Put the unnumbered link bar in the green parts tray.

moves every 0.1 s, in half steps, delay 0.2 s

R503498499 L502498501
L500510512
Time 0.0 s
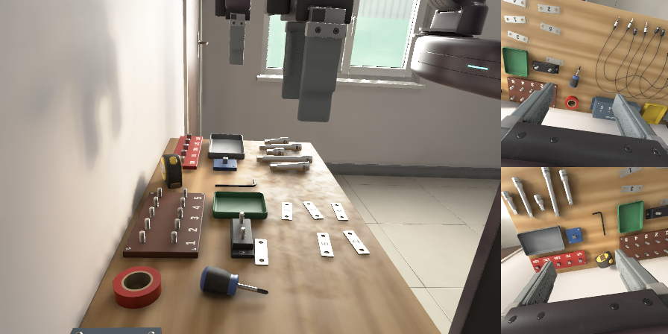C522 R494521455500600500506500400094e550421455 L516521345500600500506500400094e565414353

R502498501 L498532532500502500497
L495554552
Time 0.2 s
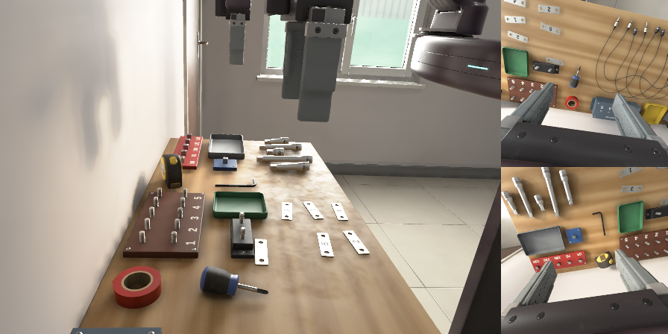C522 R494521455500600500506500400094e550421455 L515522346500600500506500400094e564415353

L494572565500502500495
L492582571500504500500
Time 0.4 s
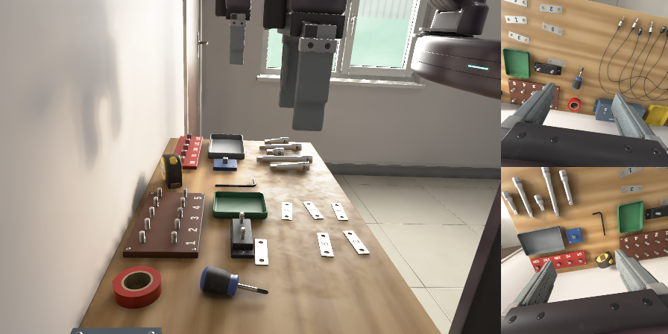C522 R494521455500600500506500400094e550421455 L515527351500600500505500400091e561418356

L493586569
L494590565502504501500
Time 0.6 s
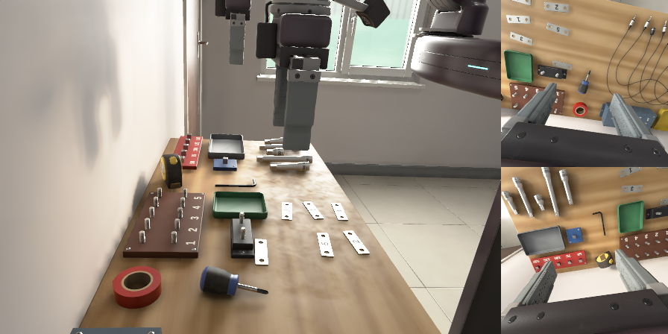C522 R494521455500600500506500400094e550421455 L514534357500600500504499400086e558420358

L495592559
L497598553501504503500
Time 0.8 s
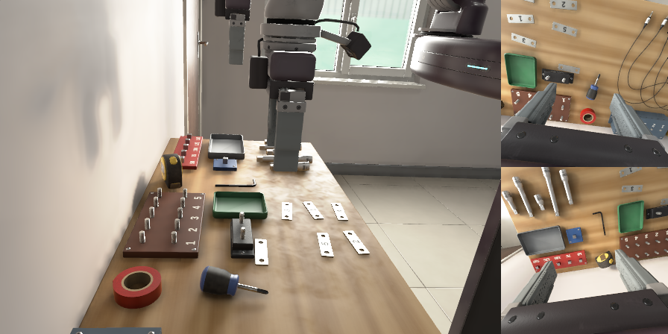C522 R494521455500600500506500400094e550421455 L513546365501600499502499400086e551430364

L496600543501504503497
L499590528
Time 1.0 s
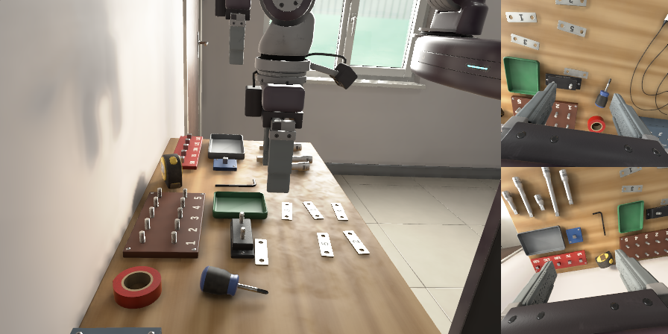C522 R494521455500600500506500400094e550421455 L512556371501600499501499400086e546438368

L500566514
L501538506
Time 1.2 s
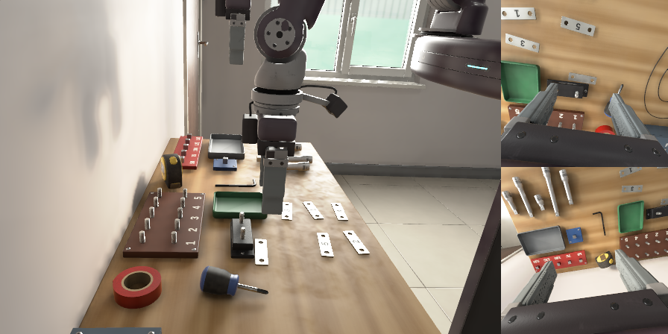C522 R494521456500600500506500400094e550421455 L512566375501600499500499400083e543447370

L503514502
L503502499
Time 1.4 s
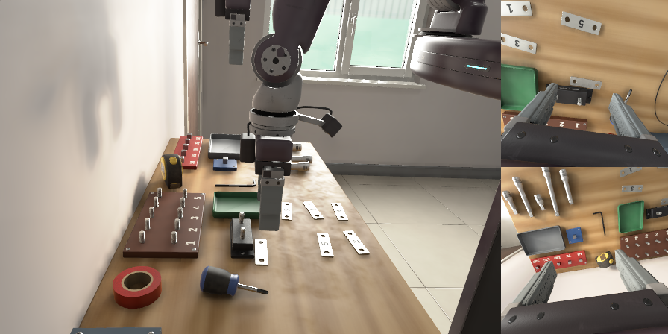C522 R494521455500600500506500400094e550421455 L511571375501600500500500400083e541451371

hold
hold
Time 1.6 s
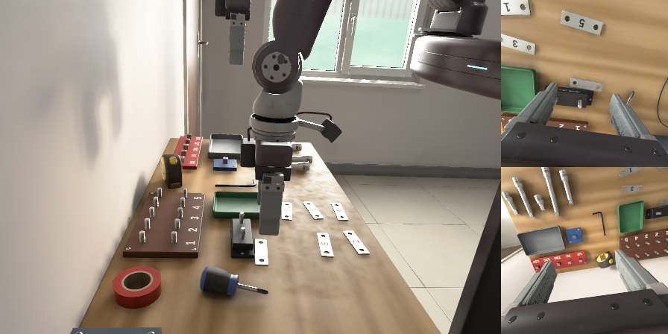C522 R494521455500600500506500400094e550421455 L512572376500600500500500400083e541451371

L501498498500502500500
L501504498
L502524494
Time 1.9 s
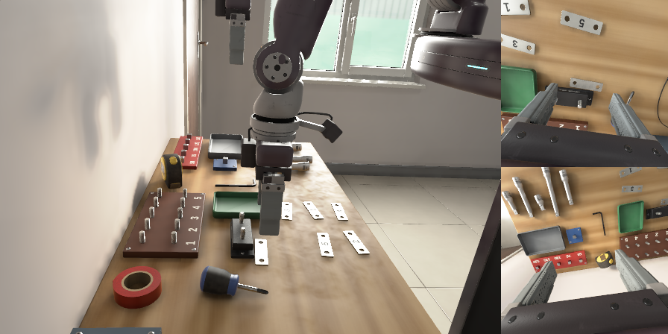C522 R494521456500600500506500400094e550421455 L512572375500600500500500400083e541451371

L504544491
L503558492
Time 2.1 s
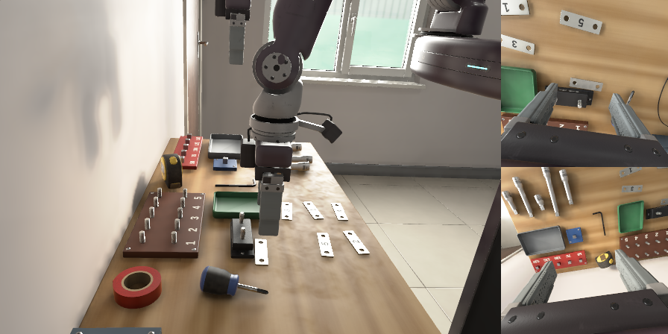C522 R494521455500600500506500400094e550421455 L511573375500600500499500400083e540453371

L502560497
L503544499
